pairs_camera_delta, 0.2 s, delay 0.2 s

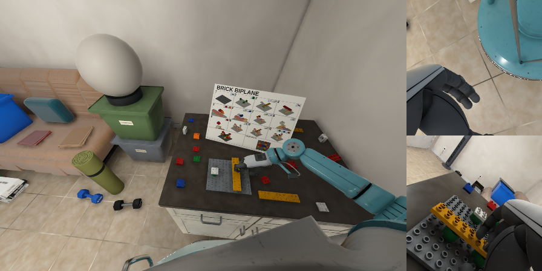R 180 168 605, -25 68 69, -96 -23 -12, 28, tips 16 17 107, 16 77 111, 6 44 74. L -245 828 516, 11 99 6, 21 4 -98, 52, tips 15 -13 124, 21 -80 125, 4 -80 125. Base. Head -14 47. Camera 1500, 0 -68 -73

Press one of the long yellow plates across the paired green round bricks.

R: position x=+0 y=+9 z=+9 rotation rx=-0.1 ry=+0.1 rz=-0.1 grip=-1 thumb thumb_x=+0 thumb_y=+0 thumb_z=+0 index index_x=+1 index_y=-1 index_z=-4 middle middle_x=+0 middle_y=+0 middle_z=-1 | L: position x=+0 y=+0 z=+0 thumb thumb_x=-1 thumb_y=+0 thumb_z=+0 index index_x=+0 index_y=+0 index_z=+0 middle middle_x=+0 middle_y=+0 middle_z=+0 | base forward=+0 left=+0 turn_left=+0.0
